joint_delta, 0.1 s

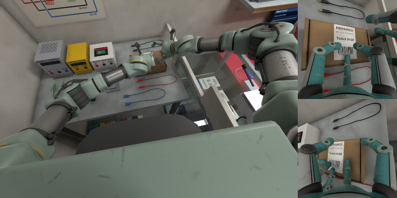R joints 81 38 -113 83 40 -21 -138, 689 -174 106, 67 37 -64, -30 -66 -69, 76, tips 0 -46 147, 40 23 146, -39 23 146. L joints 54 6 -76 82 31 -72 -133, 632 -96 94, 72 -28 -63, 30 -69 66, 35, tips 0 26 147, 22 -13 147, -21 -12 146. Torso joints 494. Base. Head -10 62. Camera 90 -12 650, 45 -8 -89, -17 -99 0

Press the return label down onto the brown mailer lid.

R489536538577463423533513t500497500i502502500m491509500 L502514520547523457518510t500502500i502498500m492494501 B500500500
